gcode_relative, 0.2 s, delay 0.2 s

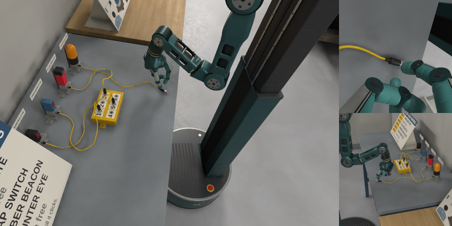R 273 -95 47, -29 24 -93, -72 58 38, 27, tips 0 29 106, 16 9 153, -16 9 152. Base. Camera 409 663 856, -16 -58 -80, -99 10 12

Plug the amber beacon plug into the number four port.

G91 G1 X0.0 Y0.2 Z-10.7 A0.0 B0.0 C0.0 S27.6
